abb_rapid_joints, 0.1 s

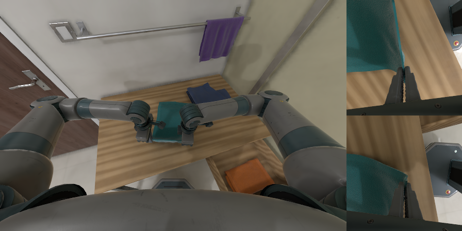R joints 66 25 -92 133 65 -96 22, 374 -64 882, 1 0 -100, -100 8 -1, 4. L joints 65 36 -89 135 65 -95 3, 390 128 881, 1 0 -100, -100 8 -1, 6. Torso joints 769. Base. Head 0 54. Camera 128 1 1483, 58 0 -82, 0 -100 0
T_ROB_R: MoveAbsJ [66.4,25.4,-92.2,133.3,65.2,-96.0,21.8], vmax, fine, tool0;
T_ROB_R: g_MoveTo 4.3;
T_ROB_L: MoveAbsJ [64.6,36.0,-89.0,135.2,64.7,-94.8,3.3], vmax, fine, tool0;
T_ROB_L: g_MoveTo 5.5;
Set_torso [768.8];
Set_base [0.0,0.0,0.0];
Set_head [0.1,54.5];

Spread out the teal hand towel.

T_ROB_R: MoveAbsJ [63.3,24.8,-94.6,134.0,61.6,-95.7,23.6], vmax, fine, tool0;
T_ROB_R: g_MoveTo 0.0;
T_ROB_L: MoveAbsJ [61.4,36.6,-91.0,136.3,61.1,-93.8,4.2], vmax, fine, tool0;
T_ROB_L: g_MoveTo 6.9;
Set_base [-0.2,-0.1,0.0];
Set_head [0.1,54.4];
